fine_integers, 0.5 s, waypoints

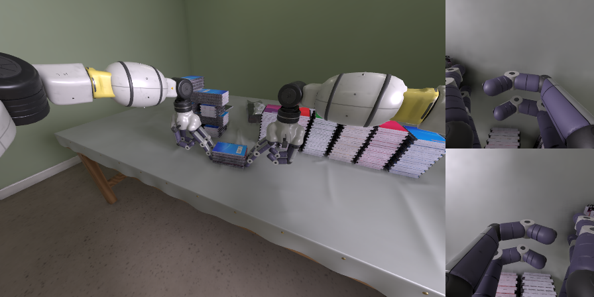R 780 -187 10, 0 -1 -100, 19 98 -1, 75, tips 29 40 152, 29 141 224, -29 141 223, -29 34 156. L 870 272 6, 0 -1 -100, 19 98 -1, 77, tips 29 -40 152, 29 -143 222, -29 -143 223, -29 -34 156. Camera 181 10 474, 84 9 -53, 11 -99 0
78024,-18726,1019,-3045,-31239,215,7501,2947,4017,15243,2948,14079,22369,-2948,14111,22263,-2948,3445,15597,87030,27173,571,-2977,-31268,179,7680,2948,-4025,15206,2948,-14265,22162,-2948,-14261,22250,-2948,-3447,15596

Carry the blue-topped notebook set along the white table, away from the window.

78298,-16956,184,-3023,-31333,-2135,8012,2947,4005,15158,2948,14612,22059,-2948,14690,21917,-2948,3443,15640,86661,25307,-53,-2959,-30994,2612,8348,2948,-4030,15237,2948,-14769,21839,-2948,-14766,21847,-2948,-3447,15671
